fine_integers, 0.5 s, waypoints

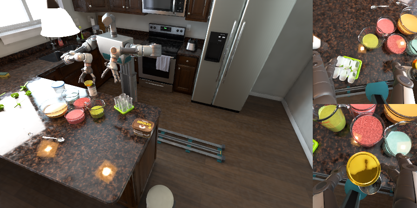R 501 10 185, 39 18 -91, 42 -91 0, 78, tips 0 -52 145, 23 78 145, 0 43 147, -23 77 145. L 499 301 311, 53 0 -85, 0 -100 0, 126, tips 0 76 145, 23 -101 130, 0 -74 147, -23 -101 130. Base. Camera 1339 1217 1005, -69 -36 -63, -49 87 4
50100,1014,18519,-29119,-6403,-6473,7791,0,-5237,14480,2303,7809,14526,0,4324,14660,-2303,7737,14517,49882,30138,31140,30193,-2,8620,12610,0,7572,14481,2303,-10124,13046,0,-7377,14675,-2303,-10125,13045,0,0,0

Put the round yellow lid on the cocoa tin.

46261,-2260,15801,-29566,-6485,-5024,6384,0,-3213,14386,2303,7885,14470,0,1337,14065,-2303,7788,14527,49822,30119,31170,30232,-73,8606,12610,0,7600,14487,2303,-10290,12883,0,-7354,14691,-2303,-10289,12884,9,-12,2
